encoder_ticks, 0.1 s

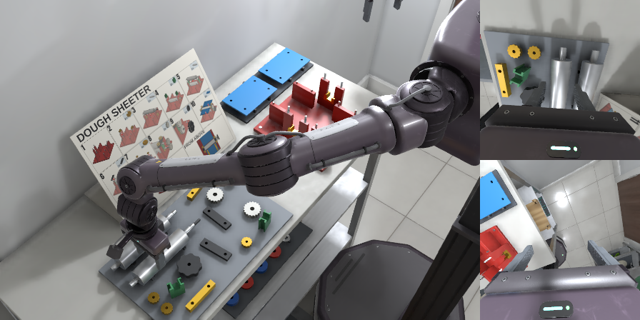R joints 128 65 -136 105 -76 11 -36, 445 -375 218, 0 0 -100, -33 -94 1, 110. L joints 86 63 -122 49 -61 21 -9, 454 618 68, 0 0 -100, 100 0 0, 56. Torso joints 841. Base. Camera -117 969 1206, 41 -48 -77, -77 -64 0
3505,2793,501,3242,1181,2179,1637,110,3029,2767,657,2600,1356,2291,1951,56,841,0,0,2048

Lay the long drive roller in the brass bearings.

3505,2793,501,3241,1181,2179,1637,110,2985,2749,663,2573,1390,2306,1959,56,841,0,0,2048
